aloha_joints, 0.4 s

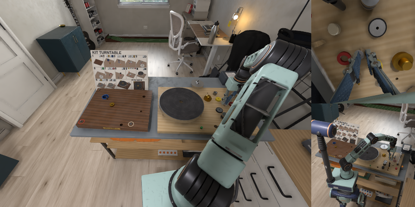R joints 50 50 11 72 -10 59 -28, 475 -421 55, 0 -1 -100, 17 99 -1, 17. Torso joints 355. Base. Camera -2 124 640, 66 -9 -74, -14 -99 0
[0.865, 0.870, 0.190, 1.257, -0.176, 1.028, -0.481, 0.12, 0.355, 0.000, 0.000, 0.000]

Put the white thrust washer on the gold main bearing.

[0.833, 0.843, 0.132, 1.273, -0.134, 1.012, -0.277, 0.29, 0.355, 0.000, 0.000, 0.000]
